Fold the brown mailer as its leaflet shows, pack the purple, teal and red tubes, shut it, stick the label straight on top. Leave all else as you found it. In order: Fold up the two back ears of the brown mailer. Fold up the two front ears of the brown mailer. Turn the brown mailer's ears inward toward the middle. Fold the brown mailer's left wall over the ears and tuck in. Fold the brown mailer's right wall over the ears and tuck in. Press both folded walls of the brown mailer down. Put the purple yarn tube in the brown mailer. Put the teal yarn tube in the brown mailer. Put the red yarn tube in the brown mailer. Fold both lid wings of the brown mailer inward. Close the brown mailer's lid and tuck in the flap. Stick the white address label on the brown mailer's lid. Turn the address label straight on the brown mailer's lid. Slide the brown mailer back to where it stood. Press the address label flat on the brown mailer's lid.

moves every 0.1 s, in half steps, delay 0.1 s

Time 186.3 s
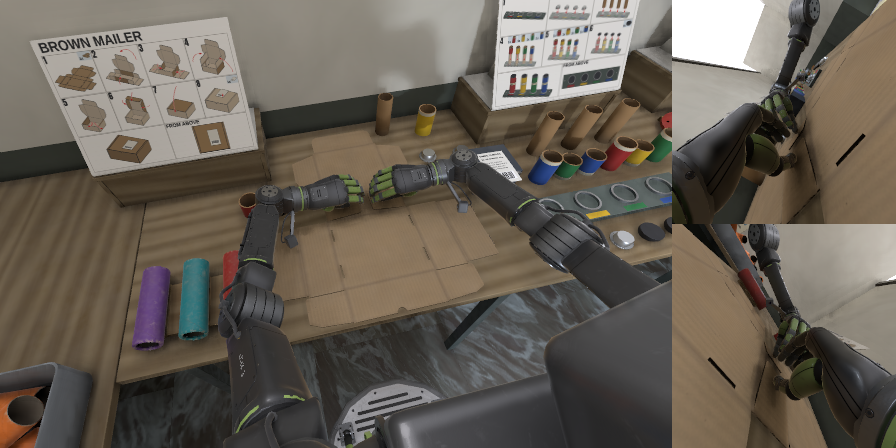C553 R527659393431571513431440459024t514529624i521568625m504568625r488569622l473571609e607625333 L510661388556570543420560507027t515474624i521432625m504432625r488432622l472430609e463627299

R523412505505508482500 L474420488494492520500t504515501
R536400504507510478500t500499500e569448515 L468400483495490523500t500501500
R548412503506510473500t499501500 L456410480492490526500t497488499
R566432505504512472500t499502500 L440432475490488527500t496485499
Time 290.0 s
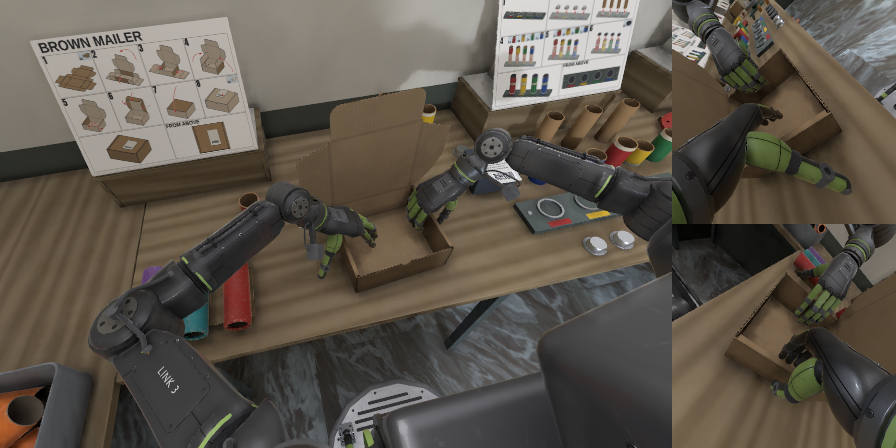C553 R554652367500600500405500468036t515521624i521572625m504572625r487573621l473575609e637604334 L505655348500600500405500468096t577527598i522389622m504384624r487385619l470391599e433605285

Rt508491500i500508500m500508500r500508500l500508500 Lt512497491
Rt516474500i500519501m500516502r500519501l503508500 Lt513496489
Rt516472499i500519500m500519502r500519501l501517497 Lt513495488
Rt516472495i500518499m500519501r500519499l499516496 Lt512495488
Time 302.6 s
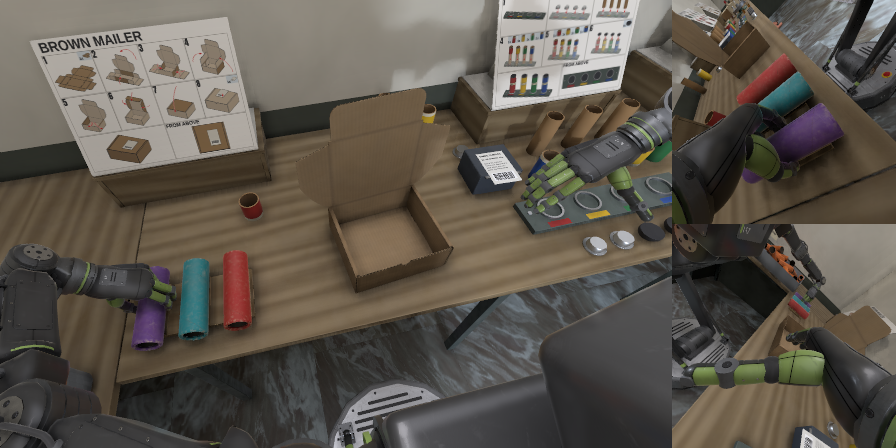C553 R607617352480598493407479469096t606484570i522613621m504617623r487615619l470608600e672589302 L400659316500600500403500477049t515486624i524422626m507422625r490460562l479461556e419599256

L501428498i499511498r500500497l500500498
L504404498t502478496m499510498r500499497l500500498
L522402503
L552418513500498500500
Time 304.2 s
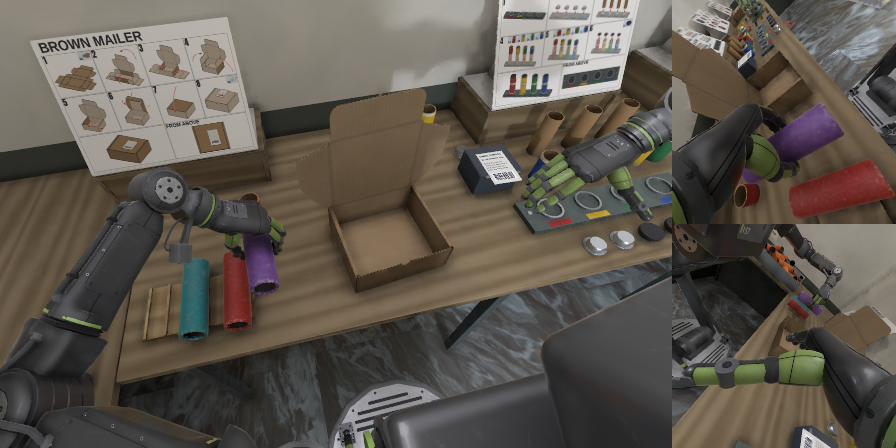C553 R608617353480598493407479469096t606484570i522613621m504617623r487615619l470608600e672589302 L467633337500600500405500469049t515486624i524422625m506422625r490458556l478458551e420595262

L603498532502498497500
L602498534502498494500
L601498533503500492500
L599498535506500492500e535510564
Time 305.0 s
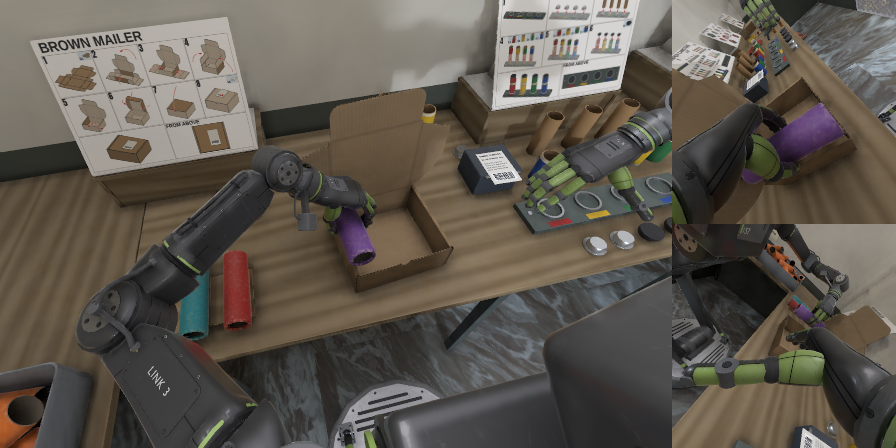C553 R608617353480598493407479469096t606484570i522613621m504617623r487615619l470608600e672589302 L516634353510599503405510469049t515486624i524422625m506422625r490458556l478458551e436600290

L599498535504500491500
L599498535504500493500e562502558
L589510532504500493500
L571530528504498493500
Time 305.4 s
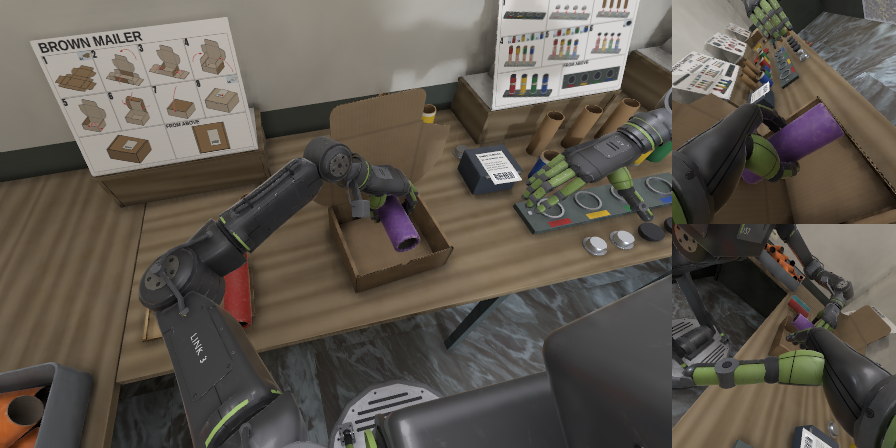C553 R608617353480598493407479469096t606484570i522613621m504617623r487615619l470608600e672590302 L535635360514599505406515470049t515486624i524422625m506422625r490458556l478458551e449602302

L543534519
L514518507
L500502500
hold
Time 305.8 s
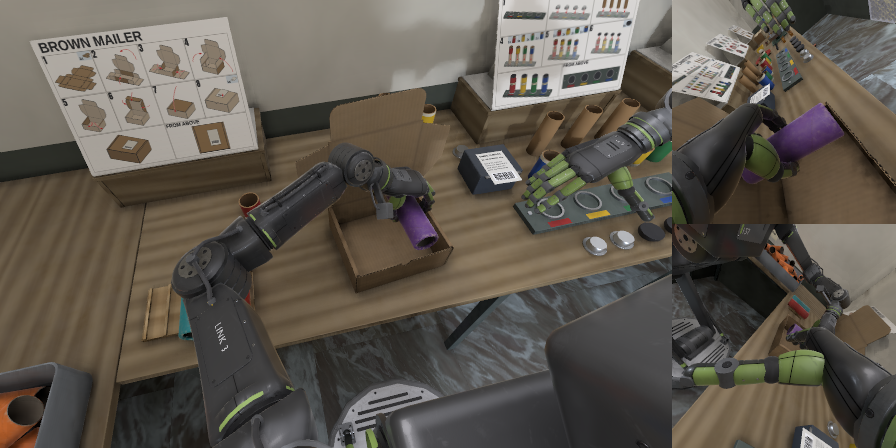C553 R608617353480598493407479469096t606484570i522613621m504617623r487615619l470608600e672590302 L541639363516599506407517469049t515486624i524422625m506422625r490458556l478458551e454605305

hold
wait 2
L497498498
L495498497
hold
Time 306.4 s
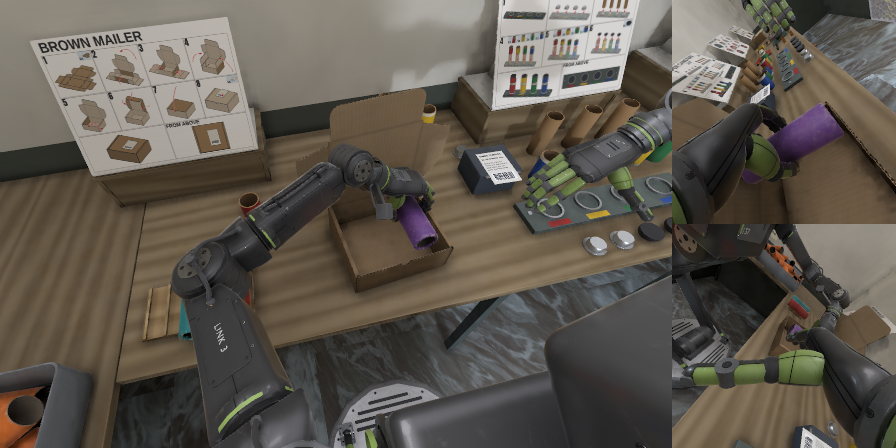C553 R608617353480598493407479469096t606484570i522613621m504617623r487615619l470608600e672590302 L541639363516599506407517469049t515486624i524422625m506422625r490458556l478458551e454605304

hold
hold
L497534501
L497568505
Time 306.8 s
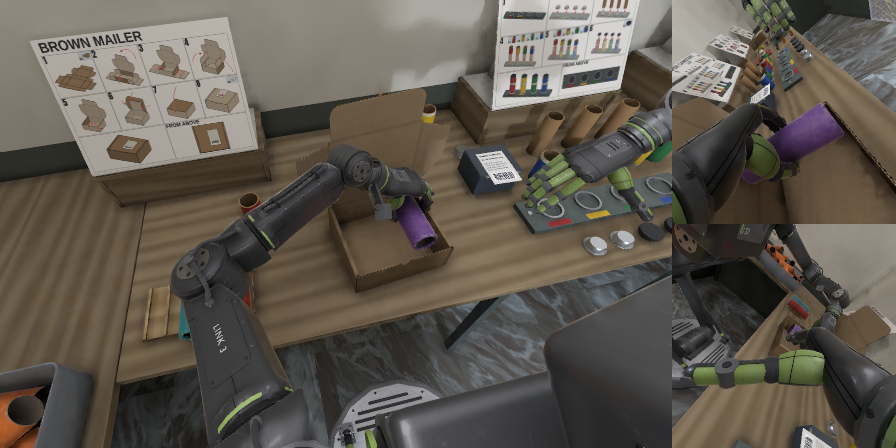C553 R608617352480598493407479469096t606484570i522613621m504617623r487615619l470608600e672590302 L540645363516599506406517469049t515486624i524422625m506422625r490458556l478458551e454606304

L497578505
L498566503e509528494
L498556499
L498546499
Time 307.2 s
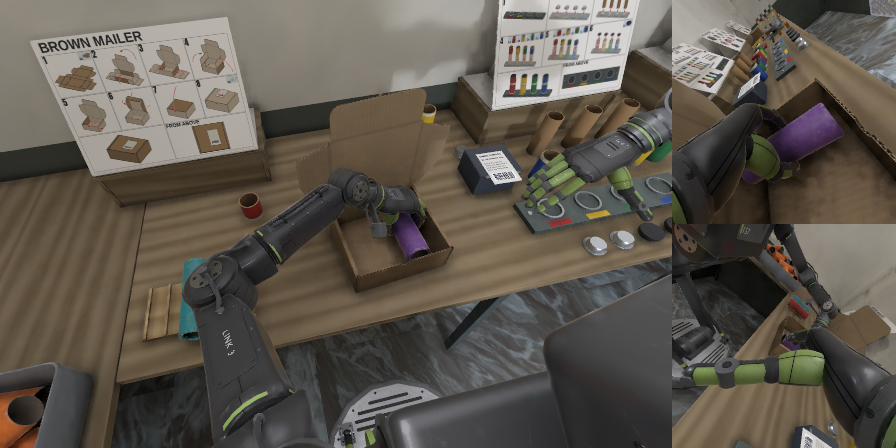C553 R608617353480598493407479469096t606484570i522613621m504617623r487615619l470608600e672590302 L540659364516599506407517469049t515486624i524422625m506422625r490458556l478458551e456613302

L498526499
L498506496
hold
hold
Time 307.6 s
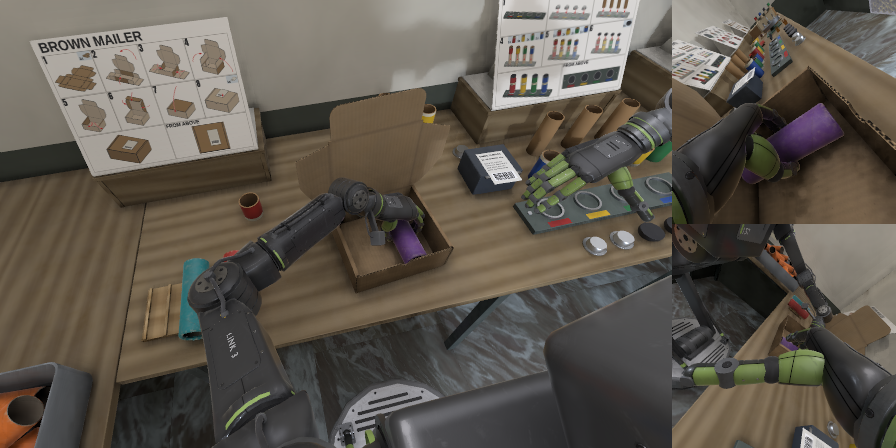C553 R608617352480598493407479469096t606484570i522613621m504617623r487615619l470608600e672590302 L540661364516599506407517469049t515486624i524422625m506422625r490458556l478458551e456615302

Lt502484498i499508499m500508498
Lt500495500i500503500m500503500
Lt500501500i500499500m500499500
Lt500503500i500497500m500497500
Lt500504500i500495500m500495500
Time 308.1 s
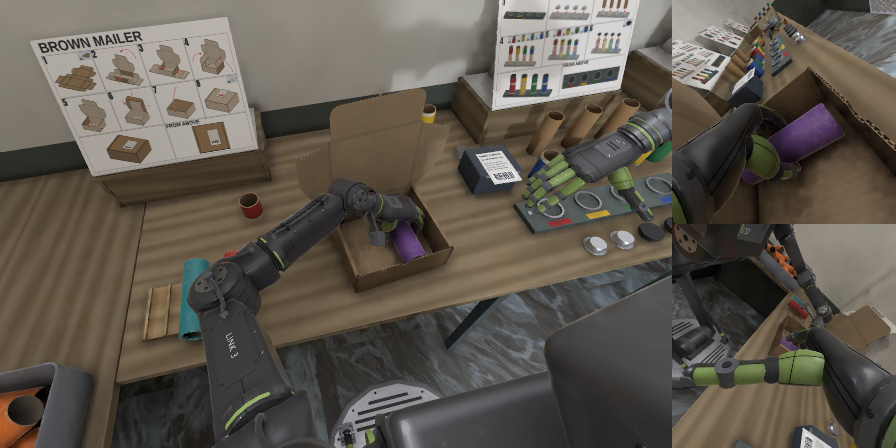C553 R608617353480598493407479469096t606484570i522613621m504617623r487615619l470608600e672590302 L540661364516599506407517469054t515489625i524420626m506420625r490458556l478458551e456615302

Lt500506500i500492500m500492500r500500503l500502504
Lt500504500i500494500m500494500r500501504l500501503
Lm500497500r500502507l501502506
L498494499
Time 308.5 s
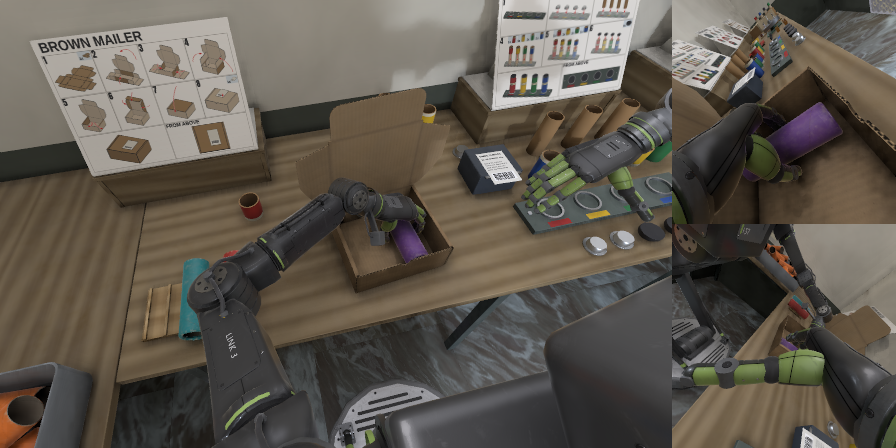C553 R608617353480598493407479469096t606484570i522613621m504617623r487615619l470608600e672590302 L540661364516599506407517469065t515494625i524413626m506413625r490460562l478461556e456615302

L498468499r500501505l500500503
L499438497t500499500r500500502l500500502
L499412497r500500502
L495402497
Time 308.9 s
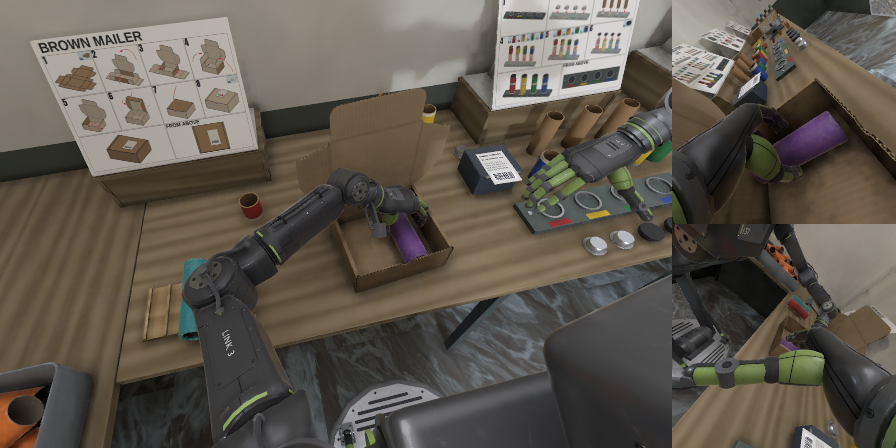C553 R608617353480598493407479469096t606484570i522613621m504617623r487615619l470608600e672590302 L540647364516599506407517469065t515493625i524413626m506413625r490460566l478461559e455610303

L474408488500502500500l501500501e476450501
L448426477499502502500
L422456470498502503500
L407484463498502503500
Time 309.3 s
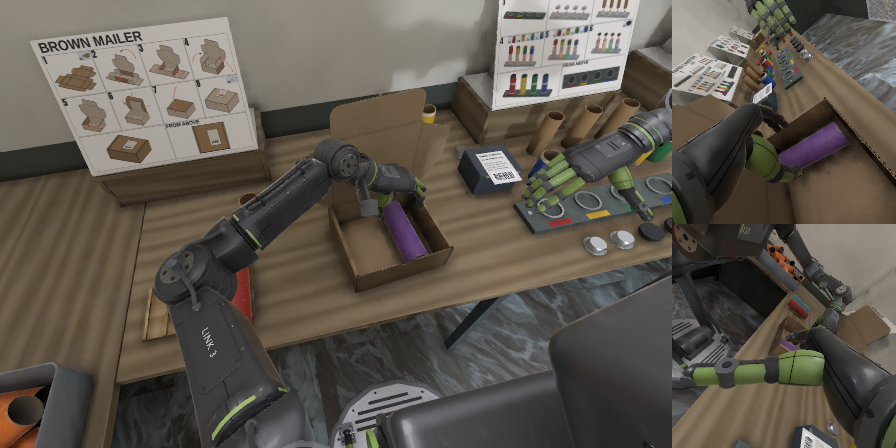C553 R608617353480598493407479469096t606484570i522613621m504617623r487615619l470608600e672589302 L527634360514599505406515470064t515493625i524413626m506413625r490460566l479461559e446602300

L401498461498504503500
L401498461498504503500
L401498461498502503500
L401500461498502503500e452488439
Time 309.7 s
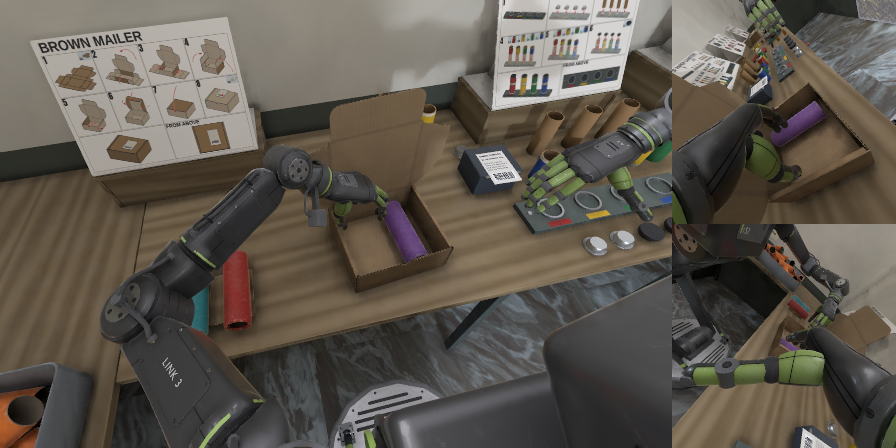C553 R608617353480598493407479469096t606484570i522613621m504617623r487615619l470608600e672589302 L508634353512599504405513471064t515493625i524413626m506413625r490460566l479461559e434602287

L402498464498504506500
L402498464
L401498461498502503500
L401498461497502505500
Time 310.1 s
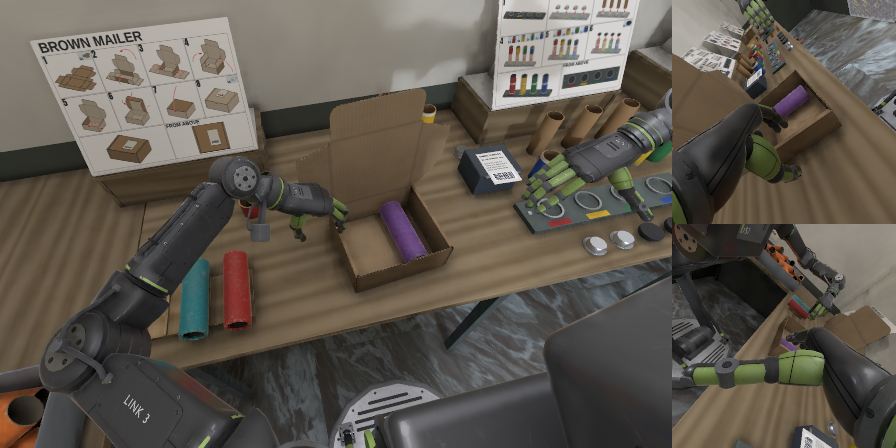C553 R608617352480598493407479469096t606484570i522613621m504617623r487615619l470608600e672589302 L486634345509599503404510473064t515493625i524413626m506413625r490460566l479461559e425600273

L400498463497504505500
L402498464
L403500462499502504500e481484449
L403498462498502506500e483478453
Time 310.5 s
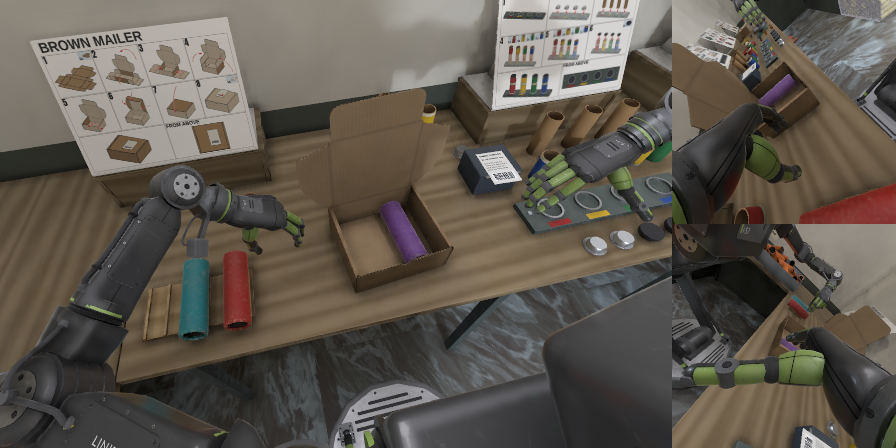C553 R608617352480598493407479469096t606484570i522613621m504617623r487615619l470608600e672589302 L464634337506600502403507475064t515493625i524413626m506413625r490460566l479461559e420597261

L403496462498502506500
L403498462498502503500
L402498464498504503500
L402500464498504506500
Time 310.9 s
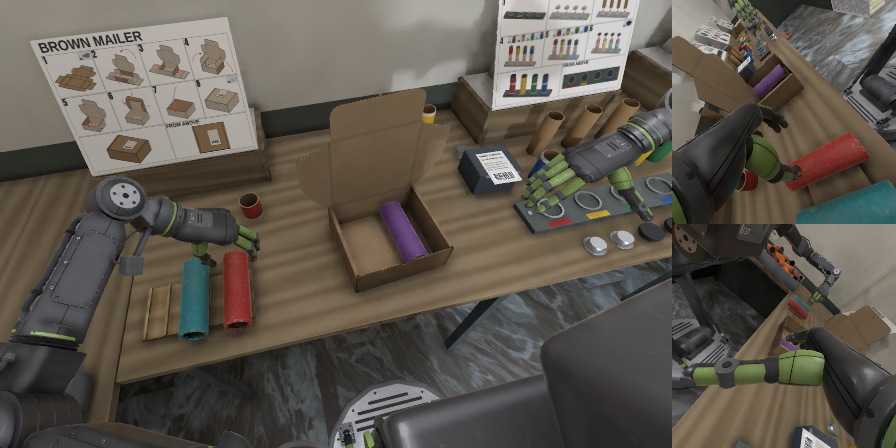C553 R608616352480598493407479469096t606484570i522613621m504617623r487615619l470608600e672590302 L443634329504600501403504477064t515493625i524413626m506413625r490460566l479461559e418594252

L403502462
L411510465499502504500
L436538474
L464564486498500503500
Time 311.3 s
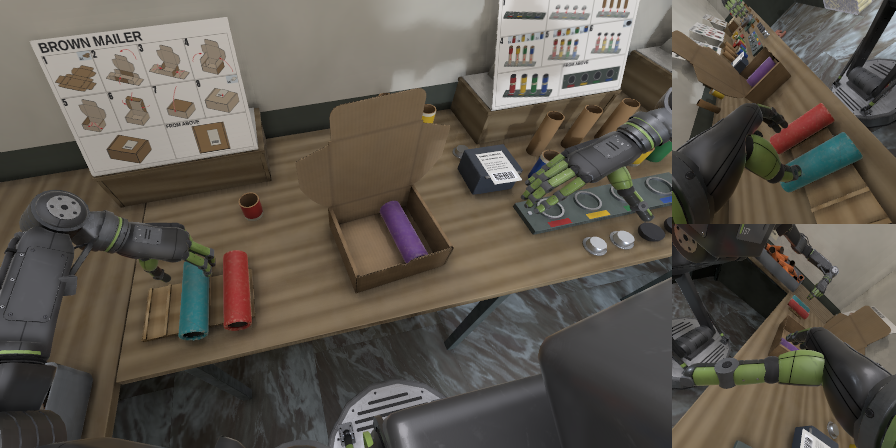C553 R608616352480598493407479469096t606484570i522613621m504617623r487615619l470608600e672590303 L423640322501600501402501478064t515493625i524413626m506413625r490460566l479461559e417594249

L486548493
hold
L503498499
hold
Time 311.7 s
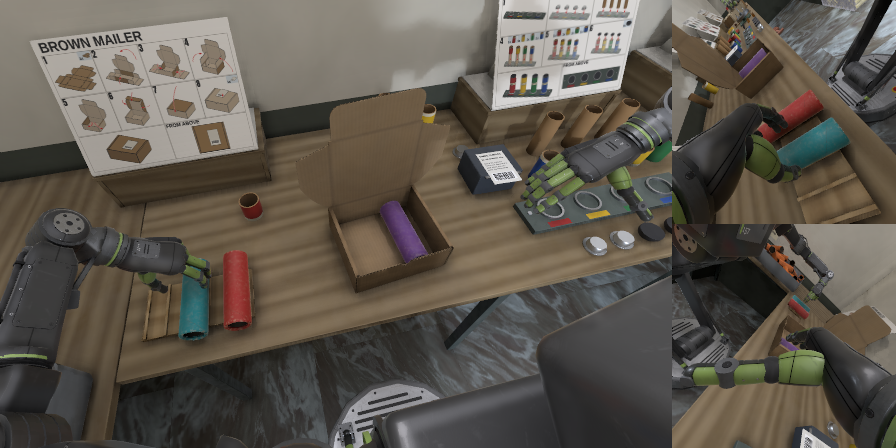C553 R607617352480598493407479469096t606484570i522613621m504617623r487615619l470608600e672590303 L422645322500600500402500478064t515493625i524413626m506413625r490460566l479461559e417595249

L501498498
hold
hold
L503498499
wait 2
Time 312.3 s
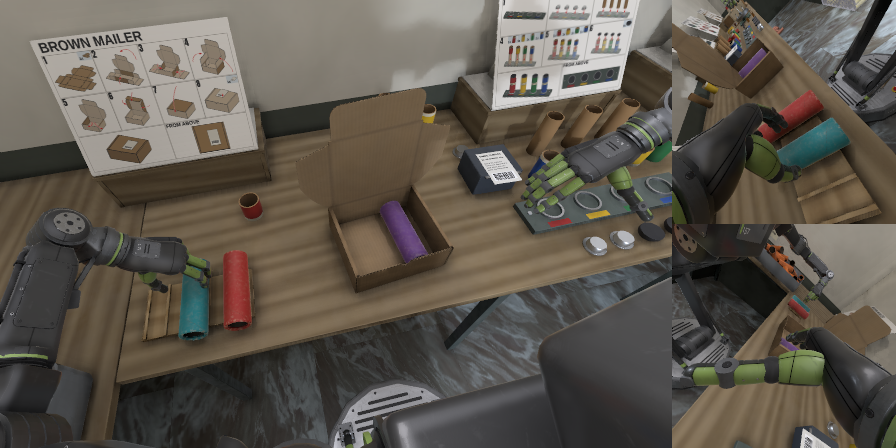C553 R608617352480598493407479469096t606484570i522613621m504617623r487615619l470608600e672590303 L422645322500600500402500478064t515493625i524413626m506413625r490460566l479461559e417595249

hold
L501522496t500502500i500498500m500498500
L501546496500498500500
L499554494500496500500e502508494
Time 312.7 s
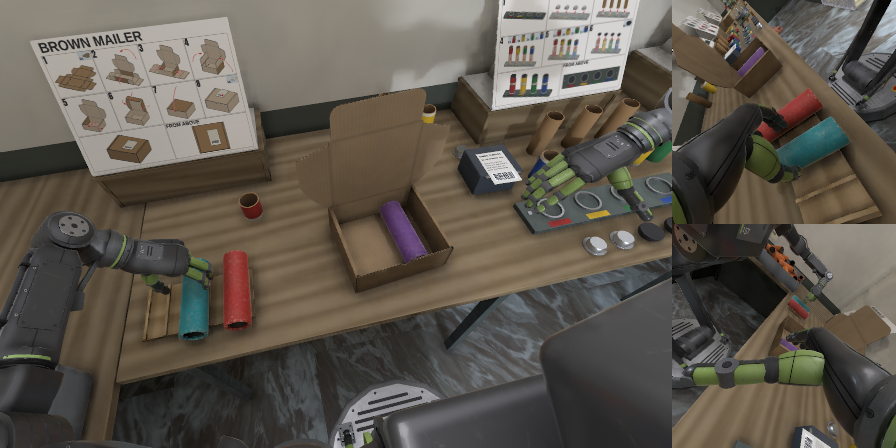C553 R608617352480598493407479469096t606484570i522613621m504617623r487615619l470608600e672590303 L422650321500600500403500477067t515494625i524412626m506412625r490460566l479461559e417597249

L498550496e502506497
L499540497502498501500
L501532498
L501516498
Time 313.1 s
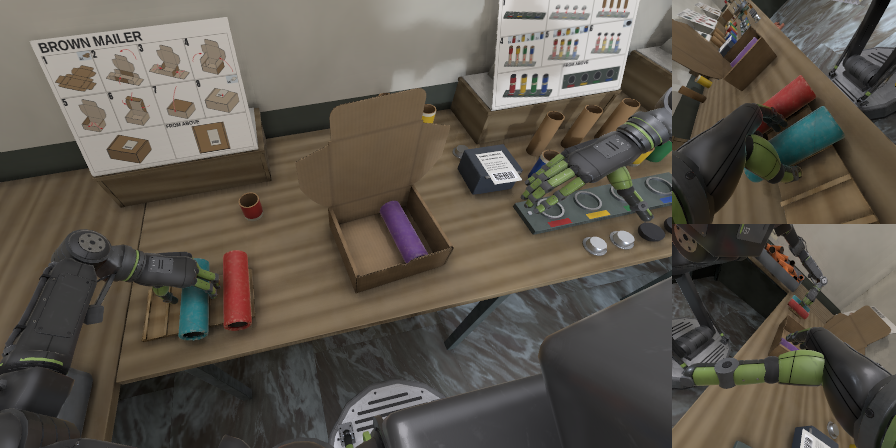C553 R607617352480598493407479469096t606484570i522613621m504617623r487615619l470608600e672590303 L422660321500600500403500476068t515495625i524411626m506411625r490460566l479461559e418598249

L501504498
hold
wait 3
Lt500496500i500504500m500505500
hold
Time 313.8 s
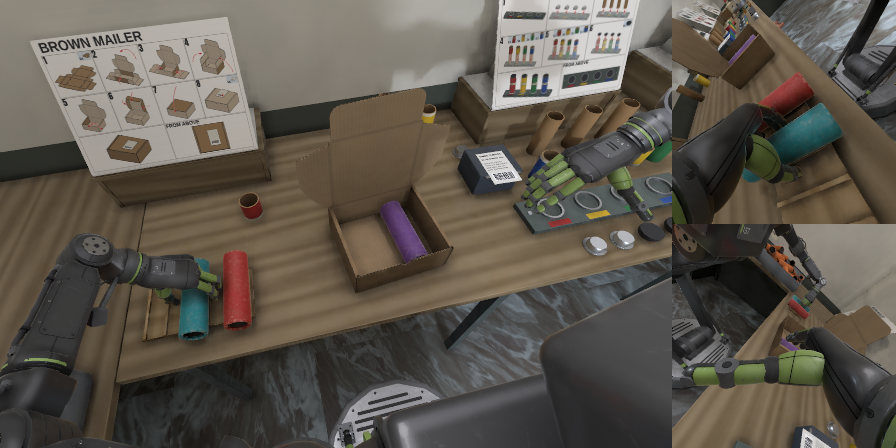C553 R608617352480598493407479469096t606484570i522613621m504617623r487615619l470608600e672590303 L422660321500600500403500476067t515494625i524412626m506412625r490460566l479461559e418599249

Li500504500m500505500
Lt500496500i500504500m500505500
Li500504500m500505500
Lt500496500i500505500m500505500
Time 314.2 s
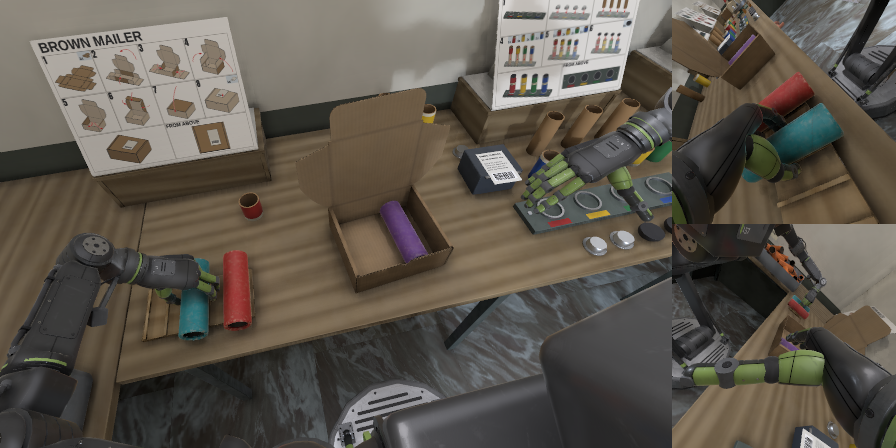C553 R608617352480598493407479469096t606484570i522613621m504617623r487615619l470608600e672590303 L422660321500600500403500476055t515489625i524418626m506419626r490460566l479461559e418599249

Lt500496500i500505500m500502500
Lt500501500i500505500m500500499
Lt500500499i500501500m500501500
Lt500492499i500503499m500505499r500500499l500500499
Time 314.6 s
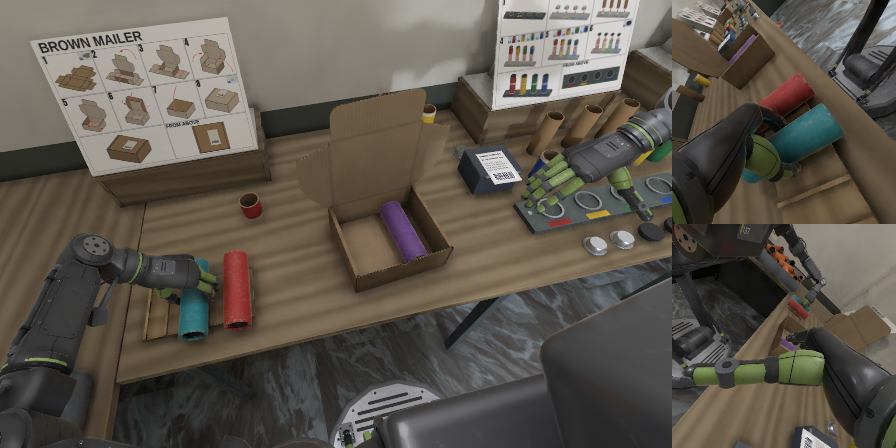C553 R608617352480598493407479469096t606484570i522613621m504617623r487615619l470608600e672590303 L422660321500600500403500476053t515489624i524421626m506420625r490460566l479461559e418599249

Lt501483498i499507499m500509498r500500497l500500497
Lt501479498i499509499m500510498
L499484497t501480497r500500497l501499497
L501460498t501479497i499511499m500512498r500500497l501499498
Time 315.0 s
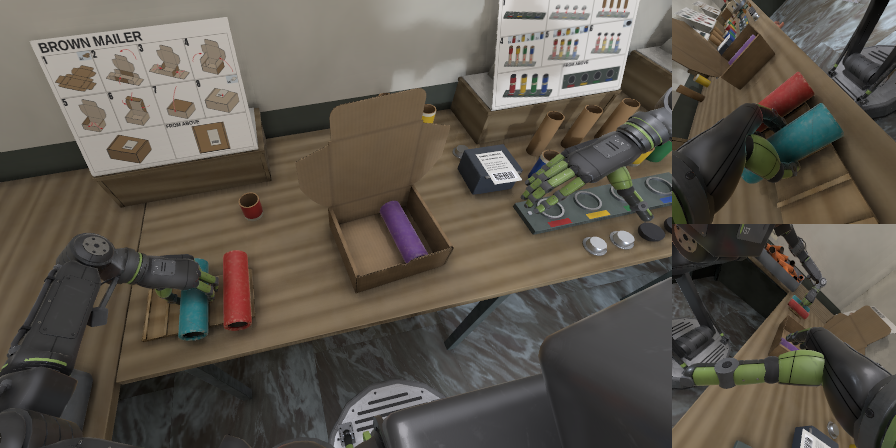C553 R607617352480598493407479469096t606484570i522613621m504617623r487615619l470608600e672590303 L421658321500600500403500476049t515486624i523422625m506421625r490460563l479460556e418598249

L502432497l501499498
L504408498r500500497l500500498
L519402503l500500498
L544416513498498499500r500499497l500500498
